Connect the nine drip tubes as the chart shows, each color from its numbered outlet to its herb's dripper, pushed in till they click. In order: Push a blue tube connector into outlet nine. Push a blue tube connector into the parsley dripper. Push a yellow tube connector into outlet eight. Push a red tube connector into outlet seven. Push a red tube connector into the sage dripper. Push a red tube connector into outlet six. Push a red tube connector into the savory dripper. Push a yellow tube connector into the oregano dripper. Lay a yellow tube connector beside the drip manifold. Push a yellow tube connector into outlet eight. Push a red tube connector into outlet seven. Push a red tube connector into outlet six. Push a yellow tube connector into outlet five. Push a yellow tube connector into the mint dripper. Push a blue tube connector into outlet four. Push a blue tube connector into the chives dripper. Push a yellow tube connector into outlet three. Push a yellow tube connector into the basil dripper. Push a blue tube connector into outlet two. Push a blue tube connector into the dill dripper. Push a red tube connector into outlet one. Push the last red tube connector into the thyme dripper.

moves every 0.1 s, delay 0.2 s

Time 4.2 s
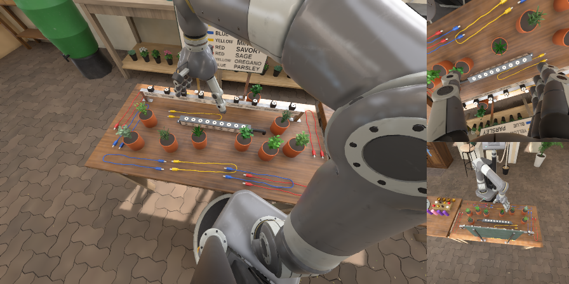C560 R489593351500600500418500557152t500408676i530590678m500590678r470590678e543523268 E535561

hold
Ri500503499r500503499
Ri500513494r500513494
Ri500520490r500520490
Ri500528483r500528483
Ri500522485r500522485
Ri500512490r500512490
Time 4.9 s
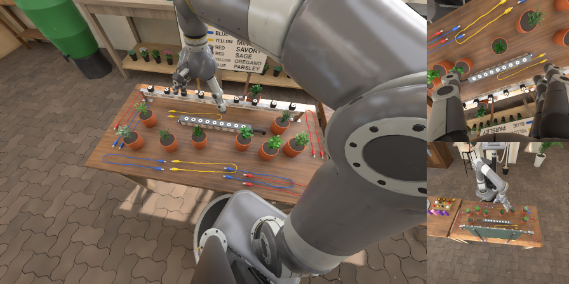C560 R489593351500600500418500557152t500408676i530605671m500590678r470605671e543523268 E535561

Ri500506494r500506494
Ri500504496r500504496
Rt500501500i500505495m500499500r500505495
R504502499500501500500t500509500m500491500
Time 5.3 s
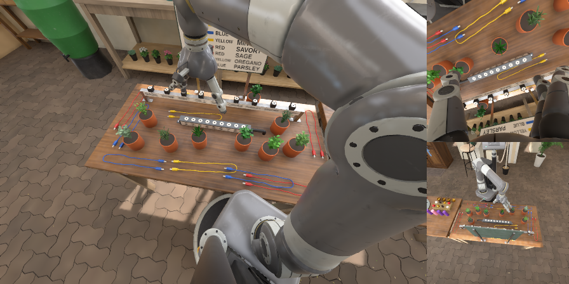C560 R489593351500600500418500557152t500407676i530619662m500590678r470619662e543523268 E535561

R510505498500503500500t500512500m500488500
R520509495500506500500t500511500m500489500
R530514492500509500500t500509499m500490499
R538517491500512500500t500507499m500489499
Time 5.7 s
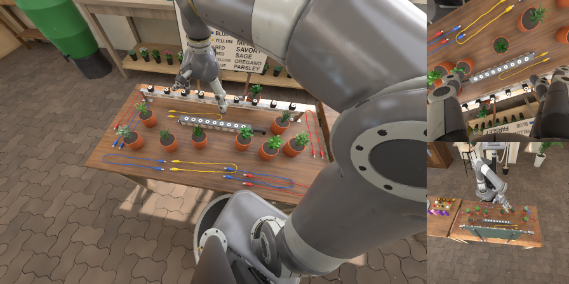C561 R492594350500600500420500560140t500417677i530619662m500580679r470619662e544523267 E535561

R542519491500513500500t500507500m500489500
R544521490500514500500t500506500m500495500
R544521489500514500500t500507500m500495500
R543520490500513500500t500508500
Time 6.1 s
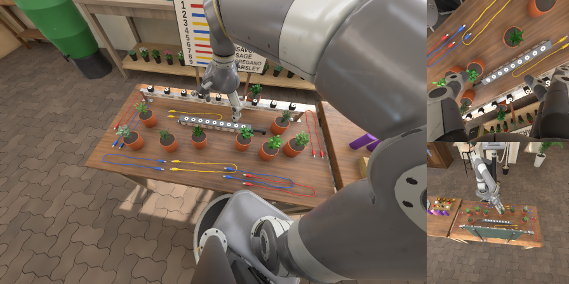C561 R509602347500600500432500574119t500425676i530619662m500567678r470619662e546520257 E535561

R544520490500513500500t500499500i500505496m500494500r500505496
R540521491499512499500t500509501i500502498m500480500r500502498
R534520492500511499500t500502499i500505495m500500501r500505495
R524517495500508500500t500504499m500505500
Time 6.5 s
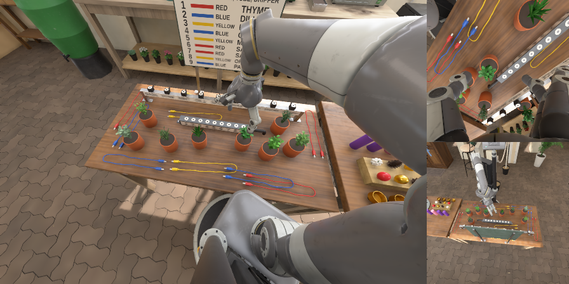C560 R530613342500600500451500587105t500430677i530620661m500559678r470620661e548519248 E535561

R514512496500504500500i500503497r500503497
R506507498
R501502499500501499500
Ri500507494r500503497
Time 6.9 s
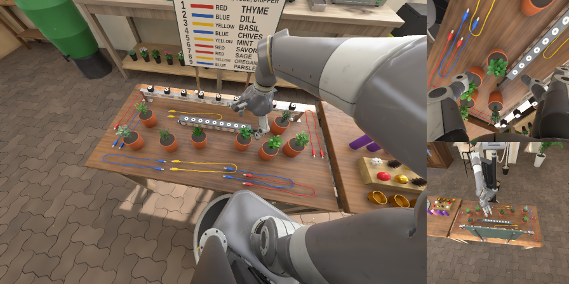C561 R538619340499600500458500591105t500434676i530618662m500563678r470618662e548519247 E535561

Rr500503497
Rr500504497
R500503500
R500509500
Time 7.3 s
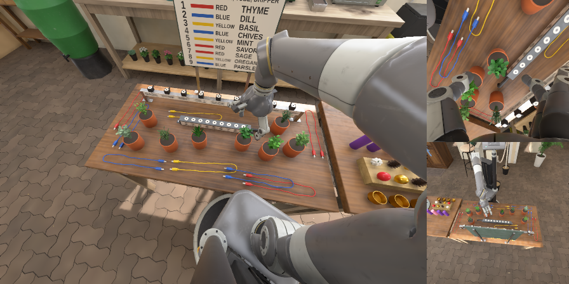C560 R538619340500600500458500591105t500435676i530623659m500563678r470616665e549518247 E535561

R500518500r500505496
R500527500r500505495
R500534500r500504496
R500537500
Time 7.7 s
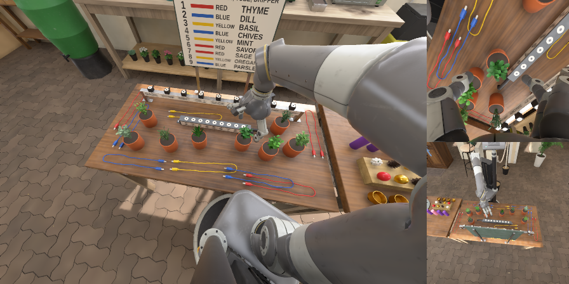C560 R538626340500600500458500591105t500435676i530625657m500563678r470622659e549519250 E535561

R500537500
R501535500
R501529499
R500522499
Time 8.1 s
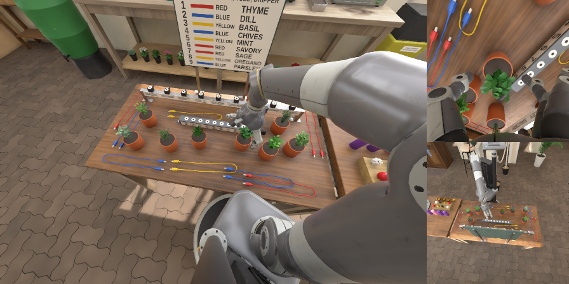C560 R538641340500600500458501591105t500435676i530625657m500563678r470625657e550520256 E535561

R500514500
R500508500
R500503500
hold
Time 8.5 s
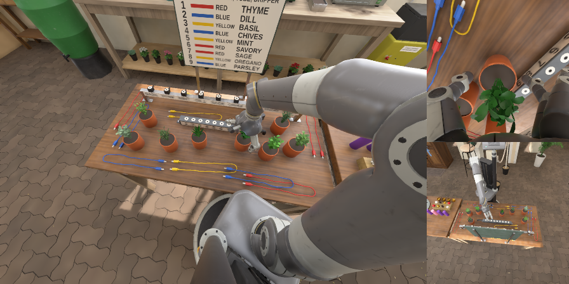C561 R538649340500600500458500591105t500435676i530625657m500563678r470625657e551521262 E535561

hold
R501500500t500505500m500495500
hold
Rm500495500
Rm500495500
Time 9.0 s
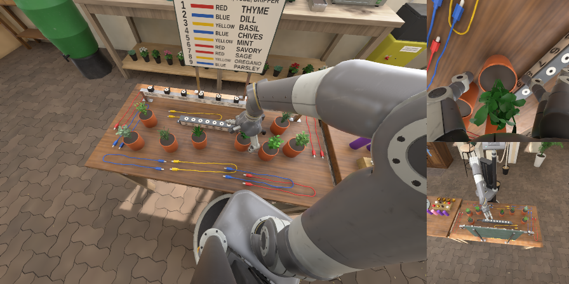C560 R538650340500600500458500591102t500436676i530625657m500561678r470625657e551521262 E535561

Rt500502500m500495500
Rt500502500m500495500
Rt500503500m500495500
Rt500504500m500495500
Rm500495500
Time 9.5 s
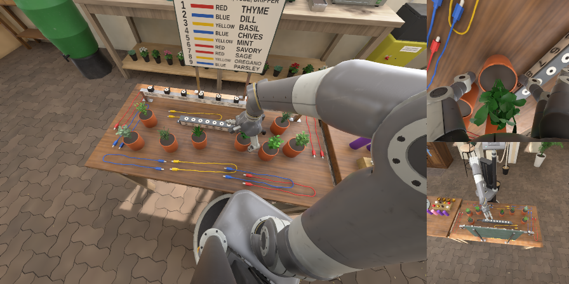C560 R538650340500600500458500591091t500440676i530625657m500554678r470625657e551521262 E535561

Rt500504500m500495500
Rt500505501m500495499
Rt500505500m500495496
Rt500505500m500497497
